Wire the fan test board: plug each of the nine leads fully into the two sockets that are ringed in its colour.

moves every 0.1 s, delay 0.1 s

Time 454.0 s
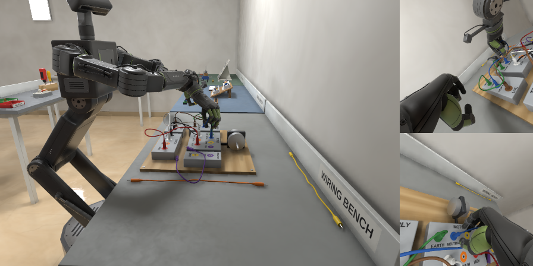C519 R514580503501600490583494445020t513530624i521566625m504565625r489554596l478552589e447527459 L500573572541588474426548547014t517474606i517432608m506457574r490460566l479461560e429531664

R500496498r500500502l502501502
R500494498r500500502l502501502
R500494499r500500502l502501502
R501495499r500500502l502502502
R501495499r500501502l502502502
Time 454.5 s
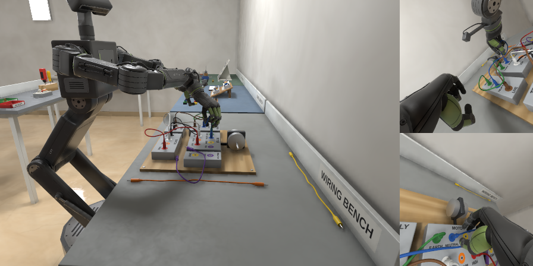C519 R514578503501600490583494445020t513530624i521566625m504565625r489555599l478553593e447525458 L500573572541588474426548547014t517474606i517432608m506457574r490460566l479461560e429531664

R500495499r500501502
R500494498r500501502l502502502
R500494498r500500502
R501494498r500500502l502502502
R501495498r500500502
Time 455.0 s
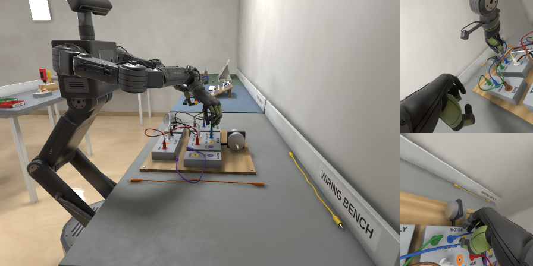C519 R515576502501600490583494445020t513530624i521566625m504565625r489556603l478555596e447524458 L500573572541588474426548547014t517474606i517432608m506457574r490460566l479461560e429531664

R500494498r500501502l502502502
R500494498r500501502l501502502
R500494498r500501502l501502502
R500496499r500501502l501503502
R500497499r499501502
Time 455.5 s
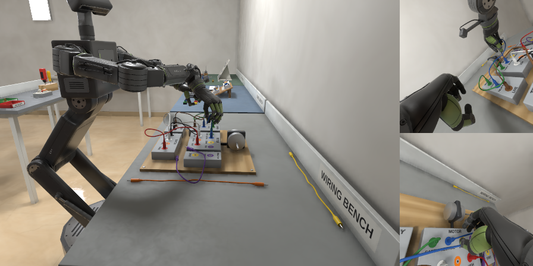C519 R516573502501600490583494445020t513530624i521566625m504565625r489558607l479558599e447523458 L500573572541588474426548547014t517474606i517432608m506457574r490460566l479461560e429531664

Rr499501502l501503502
Rr500501502
Rr500501502l501503501
Rr500501502l501503501
Rr500501502l501503501
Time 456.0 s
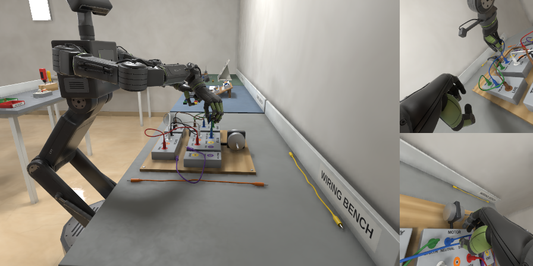C519 R516573501501600490583494445020t513530624i521566625m504565625r488561610l478560602e447523458 L500573572541588474426548547014t517474606i517432608m506457574r490460566l479461560e429531664

Rr500501502l501502501
Rr500501502l501502501
Rr500501502l501502501
Rr500501502l501502501
Rr500501502l501502501
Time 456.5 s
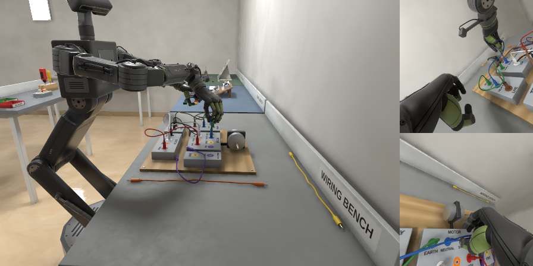C519 R516573501501600490583494445020t513530624i521566625m504565625r488563614l479563603e447523458 L500573572541588474426548547014t517474606i517432608m506457574r490460566l479461560e429531664

R498496500r500502502l501502501 L499497499
R497490501l501502501 L499492499
R495481502r500502502l501502501 L499486500
R492472503r500502502l501502501 L499479500
R491464504l500503501 L498478500
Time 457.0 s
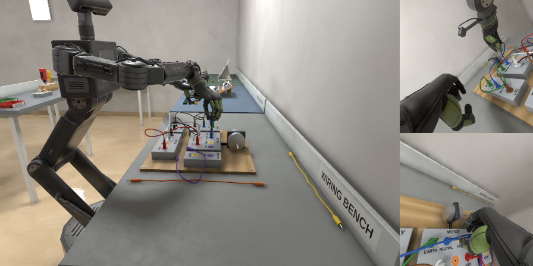C519 R515569502501600490583494445020t513530624i521566625m504565625r488566617l479566605e447521458 L500570572541588474426548547014t517474606i517432608m506457574r490460566l479461560e430529665

R491462505r499502502e502480501 L498483499
R495465503r499502502l500503501 L499490499
R501472498r500502501
R506481494r500502501l500502501
R509490493l500502501
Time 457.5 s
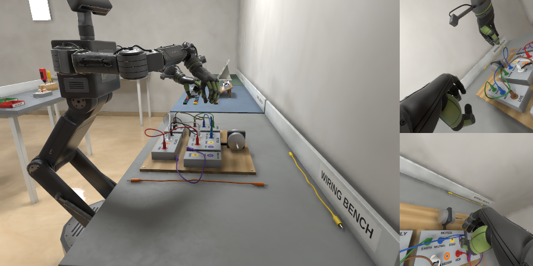C519 R513551504501599490583493445020t513530624i521566625m504565625r487570621l479570607e448512458 L500563572541588474426548547014t517474606i517432608m506457574r490460566l479461560e430526665

R507496494l500502501
Rl500503501
Rl500503501
R499499499l500503501
Rl500503500
B501498500
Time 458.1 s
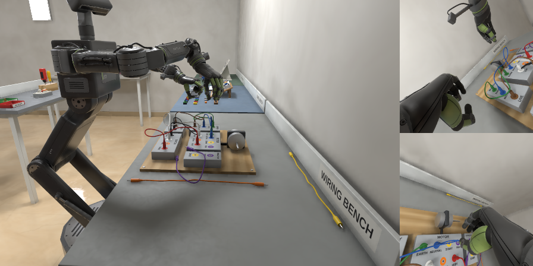C519 R516549501501600490583494445020t513530624i521566625m504565625r488573621l478573609e448511458 L500563572541588474426548547014t517474606i517432608m506457574r490460566l479461560e430526665

Rl500502500 B502491500
B505481500
L499498496 B507471500
B510462500
B511454500
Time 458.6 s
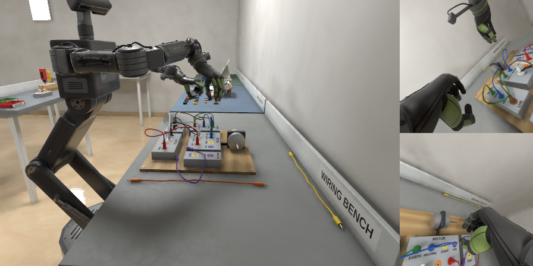C519 R518549495501599490583493445020t513530624i521566625m504565625r488572621l477575609e449511451 L501563566541588474426548547014t517474606i517432608m506457574r490460566l479461560e432526658

B513448500
B515443500
B516439500
B516437500
B516436500
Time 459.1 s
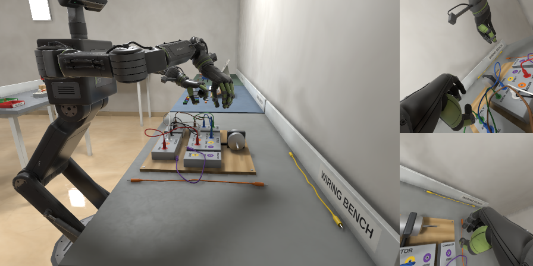C519 R523549465501599490583493445020t513530624i521566625m504565625r488572621l477575609e455511421 L507563535541588474426548547014t517474606i517432608m506457574r490460566l479461560e437526628

B516437500
B515440500
B514444500
B513449500
B511456500
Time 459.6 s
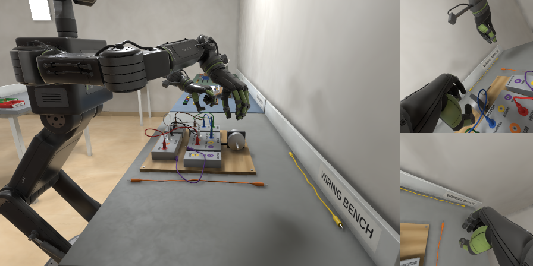C519 R529549433501600490583494445020t513530624i521566625m504565625r488572621l477575609e461511387 L512563504541588474426548547014t517474606i517432608m506457574r490460566l479461560e443525595

B509464500
B507473500
B505482500
B502492500
hold
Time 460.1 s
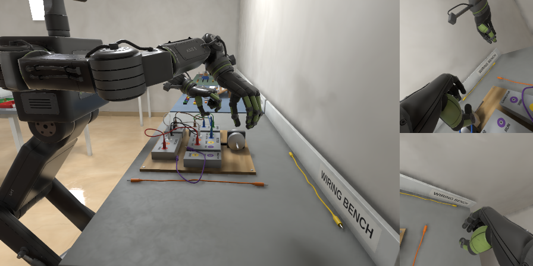C519 R533549411501600490583494445020t513530624i521566625m504565625r488572621l477575609e465511369 L516563482541588474426548547014t517474606i517432608m506457574r490460566l479461560e446525576

hold
R495498498500499500500t502499500i502499500m502501500r501474481l503475489 L501499499500498501500t500499500i500501500 B500500500
R490499492501498500500r502466449l503462464 L504498494500495502500t500496499i500504498m500500499r500500499l500500499
R484499486501496500500r502474452l502469455 L505498489501490504500t500498500i500502499m500499500r501500500
R478498484501495500500i501500500m501500500l501490467 L503499486501487505500t500495499i501505498m500500498r500500498l500499498
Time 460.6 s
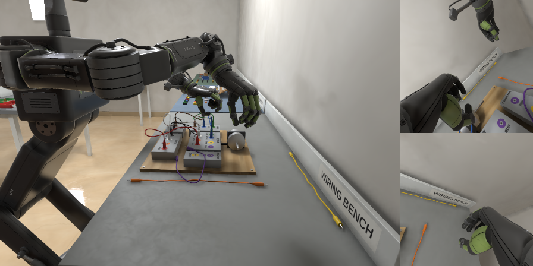C519 R531549411501600490584494446021t514529624i523565625m505565625r489546600l477548596e464511366 L517563482540588475424547544013t517473606i517433607m506457574r490460566l479461560e448526574

R474497484501494501500 L498500486501485505500t500500501i500501500m500500501r500500501l501500500
R473497484501494501500r501500498l501501497 L492502488501484506500t500497499i500504499m500500498r500500499l501500499
R473497483501493501500r501500498l501500498 L487504490501483507500t500502501i499498502m500500501r500500501l500500501
R472497483501493501500r500500498 L485505492502483507500r500500501l500500501
R472497483502494501500r500500498l500500498 L485505493502484506500e518506474
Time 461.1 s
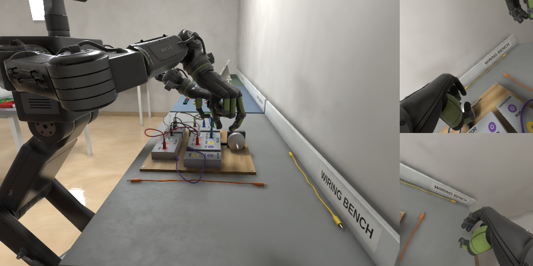C519 R518548402502600492590495456021t515529624i524565625m506565625r490539570l479538563e454513352 L515564476535593488410537521007t517469605i518437606m506457572r490460565l479461559e459530562

R473497483502494501500 L485506495501484506500i500499500e516505474
R473496483501493501500r500501499 L485507496501483506500e515506473
R473496483501493501500r500501499l500501499 L485507496502483507500
R473497484501494501500 L485507497502484507500
R473497484501494501500r500501499 L485508498501484507500
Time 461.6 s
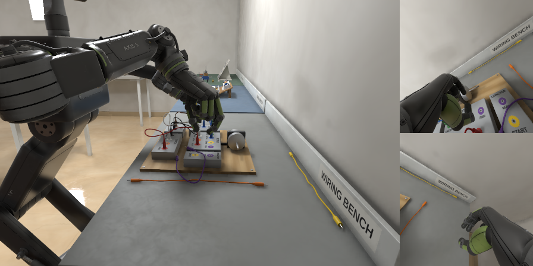C519 R504546393501600495595497468021t515529624i524565625m506565625r490540567l479538561e439513338 L507568473526597499404526492011t517471606i518435608m506457574r490460566l479461560e468534548

R473497484501493500500r500500499 L486508498501484506500e508508475
R473497484501493500500 L485509497501484506500e511495476
R473497484501494501500 L485509497501484507500e516473478
R473496484501494501500 L487509499502484507500e517461479
R473497484501493501500 L487509501502483507500e514464479
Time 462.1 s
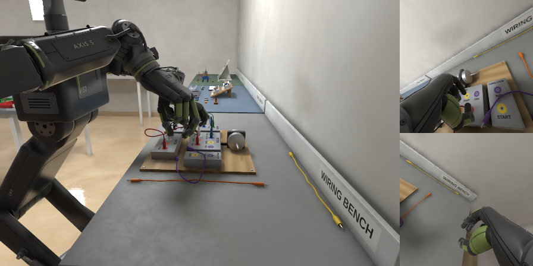C519 R489545383501600497598498479021t515529624i524565625m506565625r490540566l479539560e420512328 L499573471513599507408514464011t517471606i518435608m506457574r490460566l479461560e474532535

R473497484501493501500 L486509501501483507500e509476479
R474496485502494501500 L486509500501484507500e506484481
R476496487502495500500 L487509500501484506500e505487483
R482498490501496500500 L488511500501484506500e503494482
R488498494500497501500 L488511500501484506500e502499485
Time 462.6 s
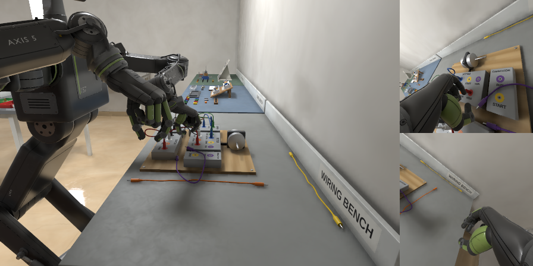C519 R475544374500600500600500491021t515529624i524565625m506565625r490540566l479539560e396511324 L491579471498599512422506437011t517471606i518435608m506457574r490460566l479461560e479519524

R495498498 L490512501500487506500e501499488
L492514501500491505500e501499490
L495511501500495502500e501496491
R498499501 L497508501500498501500e501495496
L499503501
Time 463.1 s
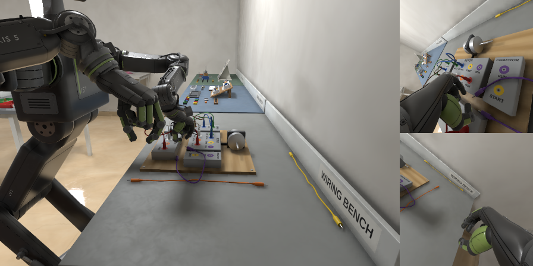C519 R472544373499600500600501493021t515529624i524565625m506565625r490540566l479539560e391510324 L486586471487599511437500422011t517471606i518435608m506457574r490460566l479461560e479518519

hold
hold
hold
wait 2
L499499502
hold
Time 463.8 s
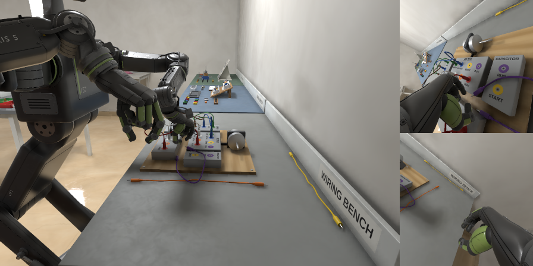C519 R472544373499600500600501493021t515529624i524565625m506565625r490540566l479539560e391510324 L486587471487598511437500422011t517471606i518435608m506457574r490460566l479461560e479517518

R500498502 L500500501
hold
R499499501
hold
L500501501
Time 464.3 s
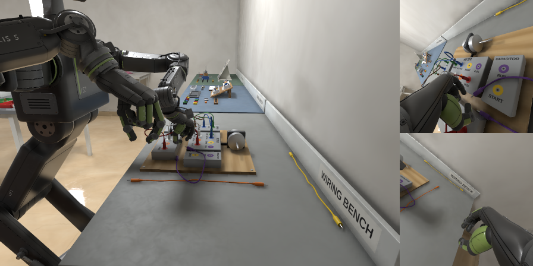C519 R472544373499600500600501493021t515529624i524565625m506565625r490540566l479539560e392510324 L487587471486598511437500422011t517471606i518435608m506457574r490460566l479461560e479517518

L503503502e501493497
Re499500500 L506507502e501491495
L508509502e500497496
Re498497500 L509511502e500502497
L507513502
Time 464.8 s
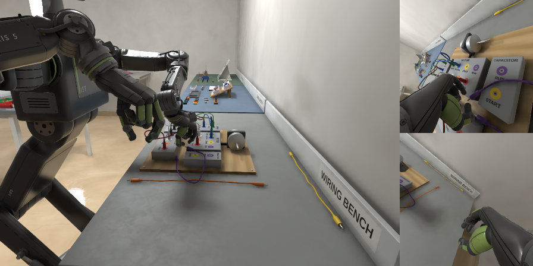C519 R472544373500600500600501493021t515529624i524565625m506565625r490540566l479539560e391509324 L490591472486598511437500422011t517471606i518435608m506457574r490460566l479461560e480515517

L503510501
L501507501
L500506501
L499505501
hold
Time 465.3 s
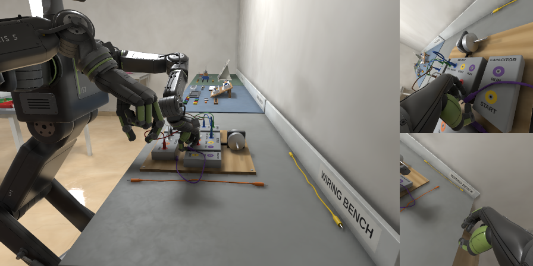C519 R472544373500600500600500493021t515529624i524565625m506565625r490540566l479539560e391510324 L491595472487599511437501422010t517471606i518435606m506457574r490460566l479461560e479518516

Li499498503
hold
hold
Lt500495500i500503502
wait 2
Lt500498500i500503502
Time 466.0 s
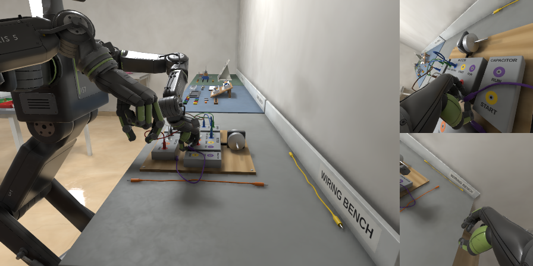C519 R472544373499600500600501493021t515529624i524565625m506565625r490540566l479539560e392510324 L492595472488599512437502422006t517467606i518437606m506457574r490460566l479461560e479518516

Lt500498500i500503502
Lt500502500
Lt500504500i500503502
Li500504501
hold
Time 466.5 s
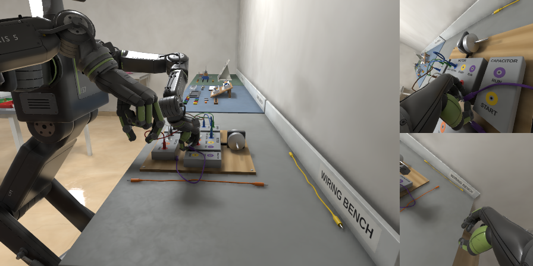C519 R472544373499600500600501493021t515529624i524565625m506565625r490540566l479539560e392510324 L492595472488599512437502422006t517468606i518439607m506457574r490460566l479461560e479518516

Lt500498500i500499501
Lt500494498i500502500m500500499r500500498l500500499
Lt501491496i501505498m500500497r500500497l501500497
Lt501490495i501508497r500500497
Li501507498m500500497r500500497l501500497
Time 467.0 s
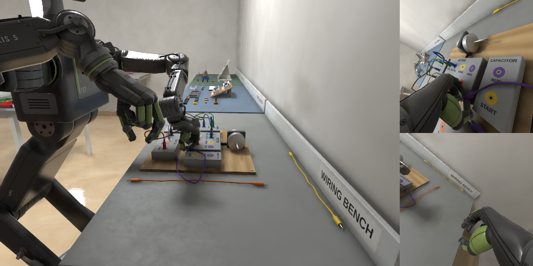C519 R472544373499600500600501493021t515529624i524565625m506565625r490540566l479539560e391510324 L492595472488599511437501422000t517464605i519442605m506457572r490460564l479461558e479518516

L498503500t501493497m500500497r500500497l500500497
L498501500m500500497r500500497
L498498500499501501500i501507499m500500497r500500497l500500498
L498495500t501493497i501508498m500500497r500500497l500499498
L498490500500502500500t501492497m500500497l500499498
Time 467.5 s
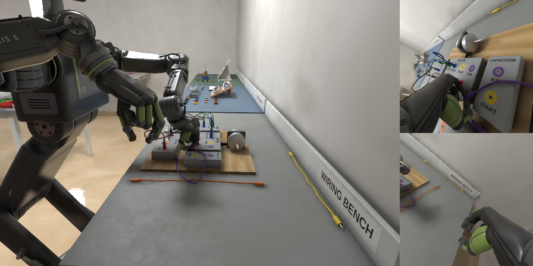C519 R472544373499600500600501493021t515529624i524565625m506565625r490540566l479539560e391510324 L492595472487599511437500423000t518463605i519442606m507457567r490460560l479461554e479518517

L499485501500504499500t501495498i501506498m500500497r500499498l500499498
L499481501499506498500t500497499i500504499
L500478500499507498500m500499498l500499499
L501475499499509498500i501504498r499499499
L501472498499512497500m500499499l500499499e499475506
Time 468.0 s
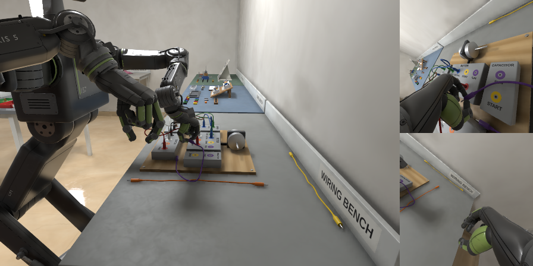C519 R472544373499600500600501493021t515529624i524565625m506565625r490540566l479539560e391510324 L492585471490599511429501429000t518464606i518442608m507456564r491459557l478459552e479513519

L501470498499514496500e497463502
L501470498499516496500r500498499e496465506
L502469497499517496500e494471509
L503468497498517496500
L503469497498518496500
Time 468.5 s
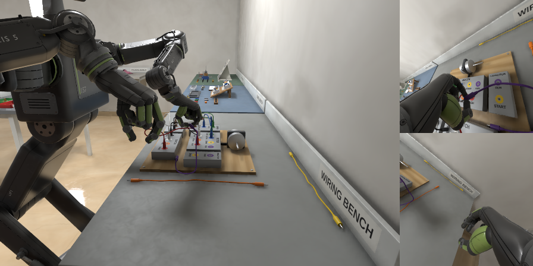C519 R472544373499600500600501493021t515529624i524565625m506565625r490540566l479539560e391510324 L494570470501599510412506452000t517464606i519442608m507455563r490457556l478458551e478496523

L504468496498518495500
L504469496498518495500
L504469496498518495500
L504469496498518495500
L504469496498518495500
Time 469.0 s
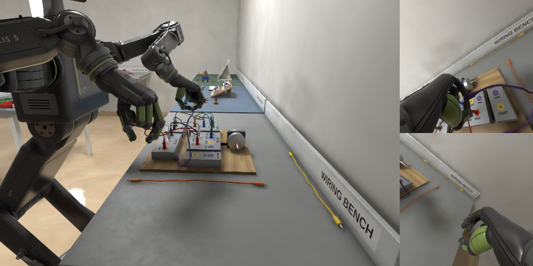C519 R472544373499600500600501493021t515529624i524565625m506565625r490540566l479539560e392510324 L497553467512599505402512484000t517464606i519442608m507455563r490457556l478458551e473486533

L504469497499518495500
L504469497498518495500
L503469497498518496500
L503468498498518496500
L502467499498517496500
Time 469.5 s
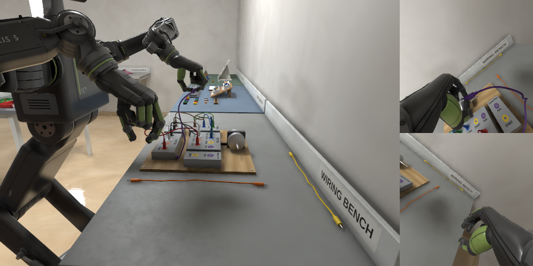C519 R472544373499600500600501493021t515529624i524565625m506565625r490540566l479539560e391510324 L500536464520598496404521518000t517464606i519442608m507455563r490457556l478458551e466482545

L502465499498515496500
L502463499499513496500e487491514
L501461499499511497500e487489511
L500459500499509498500e488489509
L499457500499507498500e489488505
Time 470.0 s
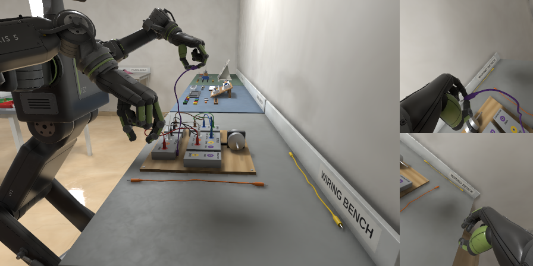C519 R472544373499600500600501493021t515529624i524565625m506565625r490540566l479539560e391510324 L501516462525596488413527541000t517464606i519442608m507455563r490457556l478458551e459478555

L499454501499505498500
L499453501499503499500
L499452500500502500500
L499454497500501500500
L499457492e496481485
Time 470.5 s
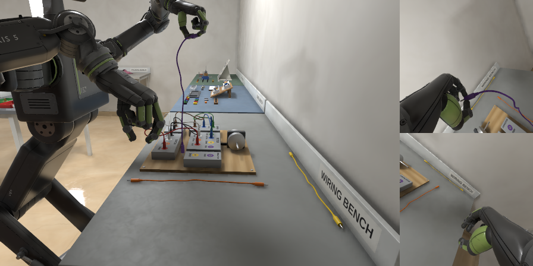C519 R472544373499600500600501493021t515529624i524565625m506565625r490540566l479539560e391510324 L502491462525596486417529547000t517464606i519442608m507455563r490457556l478458551e454471554

L498462487e497480480
L498468481e500481476
L498474475
L499479469
L499484463
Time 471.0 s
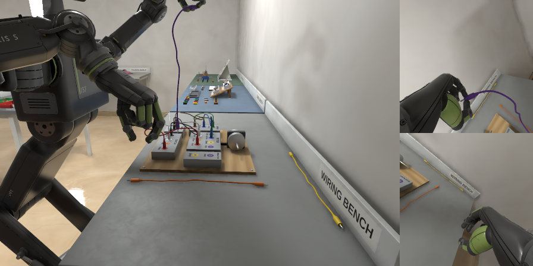C519 R472544373499600500600501493021t515529624i524565625m506565625r490540566l479539560e391510324 L501474451525596486417529547000t517464606i519442608m507455563r490457556l478458551e454461543

L498491459
L497499458e503491461
L498506460e502494464
L498512464e503498468
L498518470
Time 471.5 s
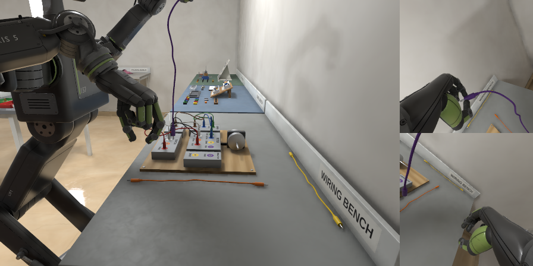C519 R472544372499600500600501493021t515529624i524565625m506565625r490540566l479539560e391510324 L501473428526596486417529547000t517464606i519442608m507455563r490457556l478458551e456456522

L499522476
L499527482
L498533487
L499537493e508509496
L500539499499500501500e509510500
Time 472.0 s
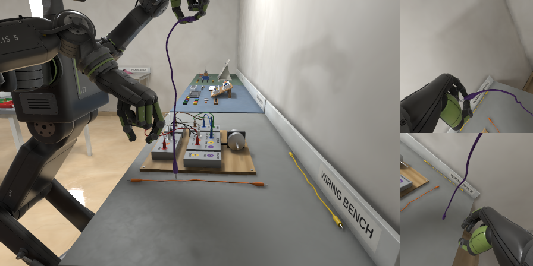C519 R472544373499600500600501493021t515529624i524565625m506565625r490540566l479539560e392510324 L501488417526596486417530547000t517464606i519442608m507455563r490457556l478458551e460459512

L501541504498500503500e511513504
L502541506498500505500e512516506
L503539508498499507500e513518506
L504537509497499509500e513520508
R500498501 L506536512496499510500e513522511
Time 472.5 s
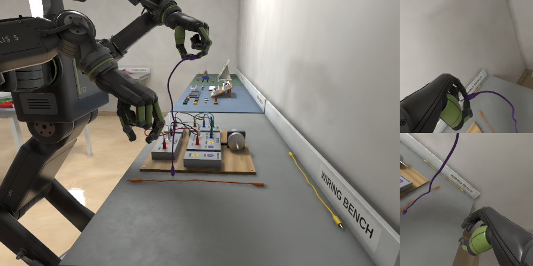C519 R472544373499600500600501493021t515529624i524565625m506565625r490540566l479539560e392510324 L502509418519597483414525545000t517464606i519442608m507455563r490457556l478458551e465466515

R500498503 L507535514495498512500e513524514
R504498509502500499500 L508534515495498514500e513526515
R509498518506500499500 L510533517494498516500e512528517
R516498529509500499500 L511532518494498517500
R521497538512500498500 L511532518494498518500
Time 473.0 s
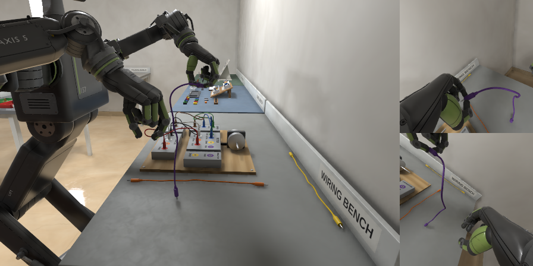C519 R475543378500600506600500493021t515529624i524565625m506565625r490540566l479539560e395510324 L506530425493596474409504541000t517464606i519442608m507455563r490457556l478458551e472480523

R524495543513500497500 L511533518493498518500
R525494545514501497500e540502507 L511533518493497517500
R524494546514501498500e540502509 L510531518494497516500
R524494545514500498500e538504512 L508528516495498515500
R524495545515500498500e536507513 L507526514495498514500
